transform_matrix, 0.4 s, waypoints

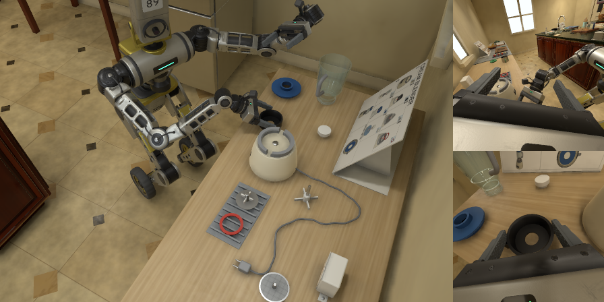R 537 181 39, 53 68 -50, 78 -62 0, 92. L 463 260 294, 7 -99 -12, -92 -1 -39, 110. Base. Camera 1195 -592 1047, -49 41 -77, 65 76 -1
right matrix: 0.314 0.785 0.535 0.537 0.392 -0.620 0.680 0.181 0.865 -0.004 -0.502 0.039; gripper: 0.092
left matrix: -0.380 -0.922 0.067 0.463 -0.139 -0.014 -0.990 0.260 0.914 -0.386 -0.123 0.294; gripper: 0.110
base: 0.000 0.000 0.000

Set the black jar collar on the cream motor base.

right matrix: 0.314 0.785 0.534 0.537 0.392 -0.620 0.680 0.181 0.865 -0.004 -0.502 0.046; gripper: 0.079
left matrix: -0.380 -0.922 0.067 0.463 -0.139 -0.015 -0.990 0.260 0.914 -0.386 -0.123 0.294
